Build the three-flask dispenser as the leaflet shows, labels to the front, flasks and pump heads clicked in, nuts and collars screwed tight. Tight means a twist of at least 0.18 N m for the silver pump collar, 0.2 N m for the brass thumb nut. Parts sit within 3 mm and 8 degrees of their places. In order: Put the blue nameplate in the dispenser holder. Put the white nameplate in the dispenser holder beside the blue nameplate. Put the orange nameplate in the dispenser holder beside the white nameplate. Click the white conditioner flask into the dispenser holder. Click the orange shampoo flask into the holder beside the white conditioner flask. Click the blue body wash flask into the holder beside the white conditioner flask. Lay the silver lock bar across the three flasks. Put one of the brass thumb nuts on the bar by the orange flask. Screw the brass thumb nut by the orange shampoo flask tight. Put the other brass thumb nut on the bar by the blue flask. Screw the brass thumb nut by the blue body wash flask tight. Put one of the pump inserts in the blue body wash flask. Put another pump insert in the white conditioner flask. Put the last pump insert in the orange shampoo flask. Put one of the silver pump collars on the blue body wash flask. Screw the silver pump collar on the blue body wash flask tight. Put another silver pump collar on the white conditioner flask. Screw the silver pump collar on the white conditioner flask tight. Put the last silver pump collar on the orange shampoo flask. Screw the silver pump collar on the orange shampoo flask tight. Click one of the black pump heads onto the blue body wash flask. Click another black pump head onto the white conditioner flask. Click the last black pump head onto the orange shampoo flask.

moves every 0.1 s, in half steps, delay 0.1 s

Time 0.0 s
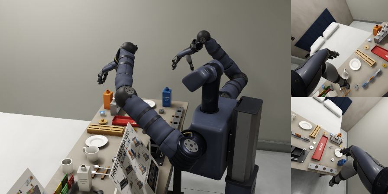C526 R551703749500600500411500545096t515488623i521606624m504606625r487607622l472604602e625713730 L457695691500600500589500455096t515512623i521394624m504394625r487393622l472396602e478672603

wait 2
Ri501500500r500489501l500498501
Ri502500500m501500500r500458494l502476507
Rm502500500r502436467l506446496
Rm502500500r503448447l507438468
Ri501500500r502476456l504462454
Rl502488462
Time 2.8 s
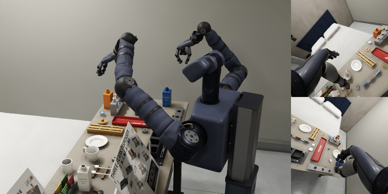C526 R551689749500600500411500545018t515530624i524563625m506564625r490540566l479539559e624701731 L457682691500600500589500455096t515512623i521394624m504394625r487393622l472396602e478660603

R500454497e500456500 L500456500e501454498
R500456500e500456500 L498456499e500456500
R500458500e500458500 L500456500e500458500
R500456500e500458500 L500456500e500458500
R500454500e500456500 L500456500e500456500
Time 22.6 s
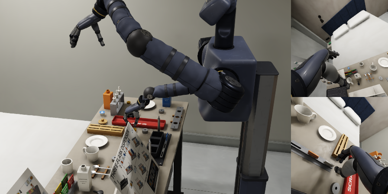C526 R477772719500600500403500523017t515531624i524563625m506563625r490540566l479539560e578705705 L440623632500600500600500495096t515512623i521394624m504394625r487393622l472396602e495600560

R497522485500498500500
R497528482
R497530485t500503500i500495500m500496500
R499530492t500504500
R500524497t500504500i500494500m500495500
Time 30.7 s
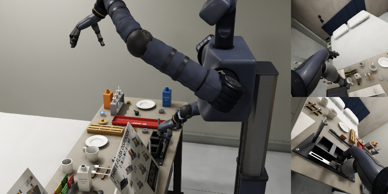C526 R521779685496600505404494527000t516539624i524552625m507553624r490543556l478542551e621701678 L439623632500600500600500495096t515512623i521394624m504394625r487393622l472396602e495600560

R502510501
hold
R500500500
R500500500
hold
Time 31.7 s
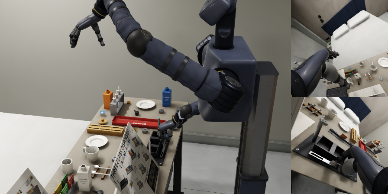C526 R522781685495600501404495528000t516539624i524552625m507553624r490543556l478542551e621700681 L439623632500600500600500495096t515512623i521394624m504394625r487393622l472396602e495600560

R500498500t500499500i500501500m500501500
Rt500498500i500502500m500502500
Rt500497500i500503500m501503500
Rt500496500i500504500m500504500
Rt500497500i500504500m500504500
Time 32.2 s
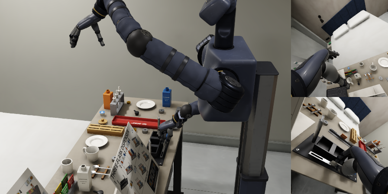C526 R522780685495600501404495528004t516536624i524554626m507555625r490543556l478542551e621700681 L439623632500600500600500495096t515512623i521394624m504394625r487393622l472396602e495600560

Rt500499500i500505500m500504500r500499502l500499501
Rr500498506l501498505
Rt500500501r500499505l500498504
R500496500r500499503
R500478500m499501501r500500502l500500502
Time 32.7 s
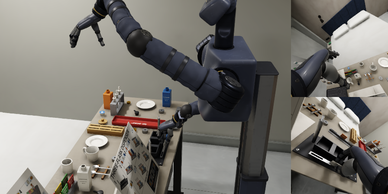C526 R522780685495600501404495528011t515534624i524560626m507560624r490541560l478540555e621700681 L439623632500600500600500495096t515512623i521394624m504394625r487393622l472396602e495600560

R496460502t500497500i500503500m499503501
R471456510r500501503
R440462518498498499500r500500502l501500502
R409480528500496497500r500500502
R389498535501496496500
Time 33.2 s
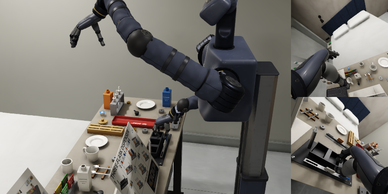C526 R515771687495600501404495527017t515531624i524563626m506563626r490541564l478539557e617700687 L440623632500600500600500495096t515512623i521394624m504394625r487393622l472396602e495600560

R381504538498498496500r500500501l500500502
R384504535498498496500r500499501
R391502533500496497500
R402502530r500499501
R427502522500498500500l501500500
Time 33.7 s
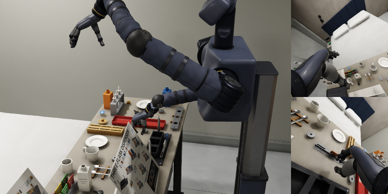C526 R485772697499600500403499524017t515530624i524563626m506563626r490541565l478539560e587708698 L439623632500600500600500495096t515512623i521394624m504394625r487393622l472396602e495600560

R452500514
R475498508500500500500
hold
R501500498500500500500
hold
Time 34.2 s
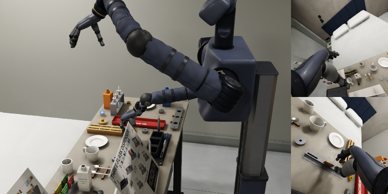C526 R473772701500600500403500523017t515530624i524563626m506563626r490540566l479539560e575709700 L439623632500600500600500495096t515512623i521394624m504394625r487393622l472396602e495600560

R500500500
hold
R500504497
R499514489
R496524483500498500500
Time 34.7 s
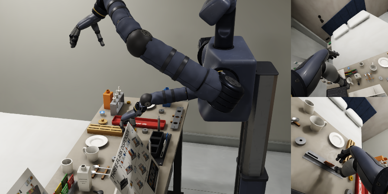C526 R473773700500600500403500523017t515530624i524563626m506563626r490540566l479539560e575709700 L439623632500600500600500495096t515512623i521394624m504394625r487393622l472396602e495600560

R496530483
R498532487t500505500i500494500m500495500
R501528493
R501518498i500494500m500494500
R500508500t500504500i500494500m500494500
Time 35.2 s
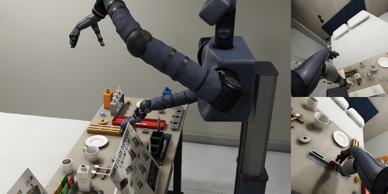C526 R472781697500600500403500522009t515534624i524558626m506559626r490540566l479539560e573712696 L439623632500600500600500495096t515512623i521394624m504394625r487393622l472396602e495600560

R500502500t500504500i500494500m500494500
Rt500504500i499494500m500494500
Rt500501500i499497499m500498499
Rt500507498i499496498m500497498r500500499l500500499
Rt501515494i498493496m500494496r500500497l500500497
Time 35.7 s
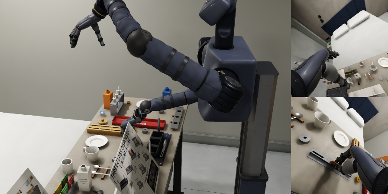C526 R472781697500600500403500522001t515536625i524552626m506553626r490540566l479539560e573712695 L439623632500600500600500495096t515512623i521394624m504394625r487393622l472396602e495600560

Rt502521492i498493497m500493496
Ri498493496r500500497
R500490500t502519493i498489496m499491496r500500497l501501498
R500472500l501501498
R504452498i497489496r500500497l501501498
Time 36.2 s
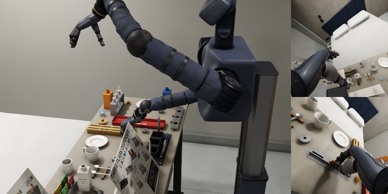C526 R472780697500600500403500522000t515539624i525553626m507553625r490540561l479540556e573712695 L439623632500600500600500495096t515512623i521394624m504394625r487393622l472396602e495600560

R508434494r500501497l500500498
R528436482
R554456464500502500500r500501497l500500498
R578476448500504503500
R587482440500504503500
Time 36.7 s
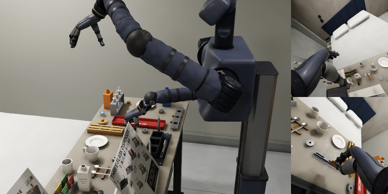C526 R480766692499600500403499523000t515538624i524552626m507552625r490541558l478540553e582709698 L439623632500600500600500495096t515512623i521394624m504394625r487393622l472396602e495600560

R593484437500504500500r500501499l500501499e588492467
R593484437500504500500e588488461
R590488437499504502500e587484453
R586492442500506503500r499502499l500501499e585482446
R573510451e568482447
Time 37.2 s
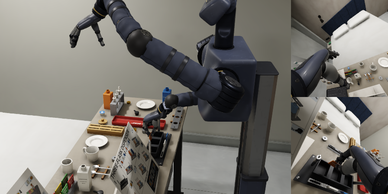C526 R505762675497600500404497528000t515539624i524552626m507552625r490542556l478541552e606707687 L439623632500600500600500495096t515512623i521394624m504394625r487393622l472396602e495600560

R551538464
R531552479
R513548490
R503532497
hold
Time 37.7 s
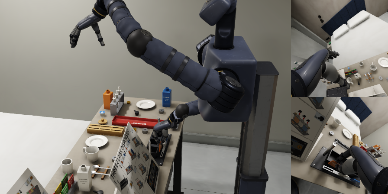C526 R515771668497600501404497529000t515539624i524552626m507552625r489543556l478542551e617705677 L439623632500600500600500495096t515512623i521394624m504394625r487393622l472396602e495600560

R500502500
hold
hold
R501502498503500500500
R504504495508498499500
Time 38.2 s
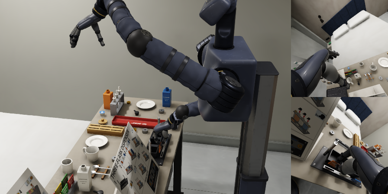C526 R515772668497600501404497529000t515539624i524552626m507552625r489543556l478542551e617705676 L440623632500600500600500495096t515512623i521394624m504394625r487393622l472396602e495600560

R507506495511496499500
R508508494513496498500
R509508492514496499500
R508506494514498499500
R504508493515498497500e495506488
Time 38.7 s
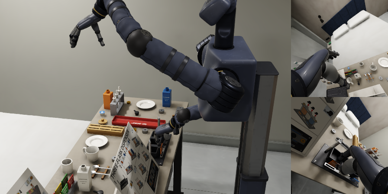C526 R517774667498599512403495525000t515539624i524552626m507552625r489543556l478542551e618706671 L439623632500600500600500495096t515512623i521394624m504394625r487393622l472396602e495600560

R499510492519498496500t503519493i498491496m498490495e486510498
R497510495515500497500e487510497
R500512497
R500512497m500491496
R501508496496500499500
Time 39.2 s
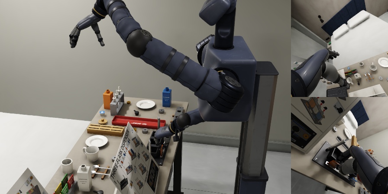C526 R517776666500597523403494524000t515539624i524552626m505552625r489543556l478542551e616708669 L439623632500600500600500495096t515512623i521394624m504394625r487393622l472396602e495600560

R501498498500500500500
hold
hold
hold
hold
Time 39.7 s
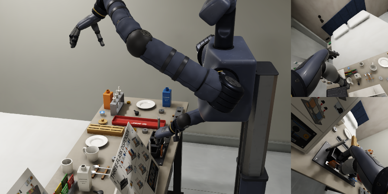C526 R517776666499597524403494524000t515539624i524552626m506553626r489543556l478542551e616708668 L439623632500600500600500495096t515512623i521394624m504394625r487393622l472396602e495600560

hold
R500488500
R499478502497500500500
R494482510481500504500
R490490518464498509500
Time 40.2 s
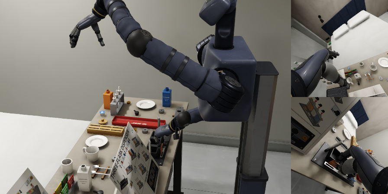C526 R517774666499597523403494524000t515539624i524552626m506553626r489543556l478542551e617707669 L439623632500600500600500495096t515512623i521394624m504394625r487393622l472396602e495600560

R493496515472498505500
hold
R497498500
Rm499490494
hold
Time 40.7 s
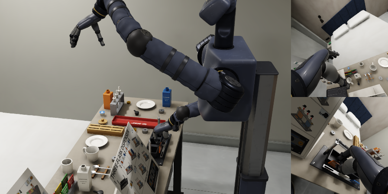C526 R515773668496600505403495524000t515539624i524552626m506553626r489543556l478542551e616704679 L439623633500600500600500495096t515512623i521394624m504394625r487393622l472396602e495600560

R504502495506500500500
R508506494513500500500
R509508492516500500500
R508506491514500499500
R506506490515500497500
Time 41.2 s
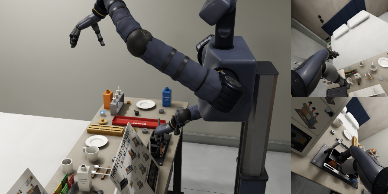C526 R516774667496599513403493524000t515539624i524552626m506552625r489543556l478542551e618705674 L439623633500600500600500495096t515512623i521394624m504394625r487393622l472396602e495600560

R503508490518498497500e496510471
R499510492519498496500e489512483
R498510496513500498500e489508491
R500512497506500500500e494504495
R500510497
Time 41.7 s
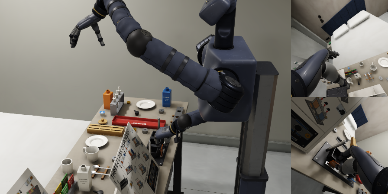C526 R517776666498596528403492522000t515539624i524552626m506552625r489543556l478542551e616708668 L439623632500600500600500495096t515512623i521394624m504394625r487393622l472396602e495600560

R501508496497500500500
R500500500500500500500
Rt505519493m500491496
hold
hold
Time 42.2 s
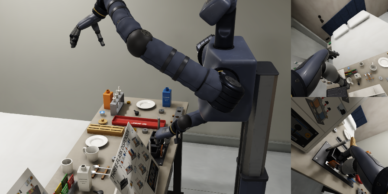C526 R517776666498596528403491522000t515539624i524552626m506553626r489543556l478542551e616708668 L439623632500600500600500495096t515512623i521394624m504394625r487393622l472396602e495600560

hold
Rm499490494
R501496498
R500486500
R497478503492500501500
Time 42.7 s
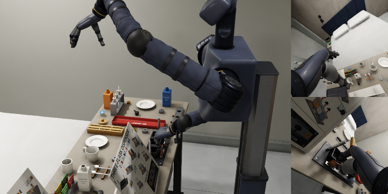C526 R517775666498596528403491522000t516539624i525552626m508552625r489543556l478542551e616708668 L439623632500600500600500495096t515512623i521394624m504394625r487393622l472396602e495600560

R494484513473500504500
R492492519466500506500
R494496513478500505500
hold
hold
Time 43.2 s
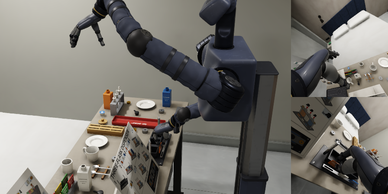C526 R515773668495599510403493523000t516539624i525553626m508552625r489543556l478542551e617705678 L439623633500600500600500495096t515512623i521394624m504394625r487393622l472396602e495600560

hold
hold
hold
R503502500503498500500
R504506498505498497500
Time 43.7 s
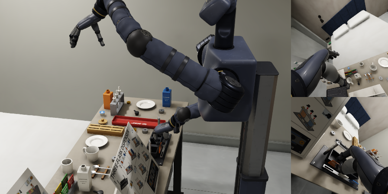C526 R515773668495599510403492523000t516539624i525553626m508552625r489543556l478542551e617704678 L439623632500600500600500495096t515512623i521394624m504394625r487393622l472396602e495600560

R507508495507496495500
R508508494508496496500
R508508496508498496500
R505508494512498495500
R499510492517498496500
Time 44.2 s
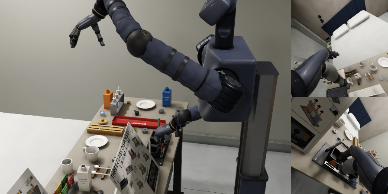C526 R517774667498599516402494520000t516539624i525553626m508552625r489543556l478542551e617705676 L439623632500600500600500495096t515512623i521394624m504394625r487393622l472396602e495600560

R498510493515500497500
R498510496
R500510497
R500506497497500500500
R500504500493500502500
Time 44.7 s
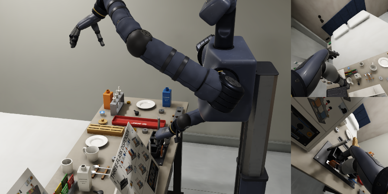C526 R517777666500597526402495519000t516539624i525553626m508552625r489543556l478542551e616708670 L439623632500600500600500495096t515512623i521394624m504394625r487393622l472396602e495600560

R502504504486500504500
R502506507481500504500
R501506508481500504500
R502508510483500504500
R502510507487500502500
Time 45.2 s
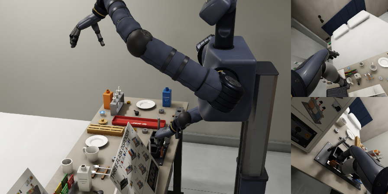C526 R517779667497599513402494520000t516539624i525553626m508552625r489543556l478542551e616706676 L439623632500600500600500495096t515512623i521394624m504394625r487393622l472396602e495600560

R500512503
R500508500
hold
hold
hold
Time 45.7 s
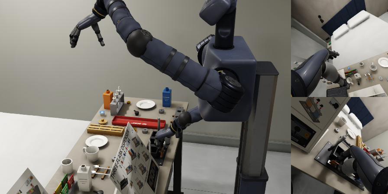C526 R517781667496600508402494520000t516539624i525553626m508552625r489543556l478542551e616705678 L440623632500600500600500495096t515512623i521394624m504394625r487393622l472396602e495600560

R500500500t502514495i498494498m498493497
Rt501504499i499498499m499498499
Rt500499500i500501500m500501500
Rt500498500i500502500m501502500
R500500500t500497500i500503500m501503500
Rt500496500i500505500m501505500
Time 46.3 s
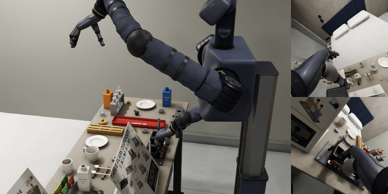C526 R517781667496600508402494520001t516537625i525554626m507554626r489543556l478542551e616705679 L439623632500600500600500495096t515512623i521394624m504394625r487393622l472396602e495600560

Rt500495500i500506500m500506500r500499502l500500503
Rt499498500r500498506l500499504
Ri499502499m499505500r500498504l501497506
R500500500r500498506l501498503
R500496500m499504501r500499505l500500502
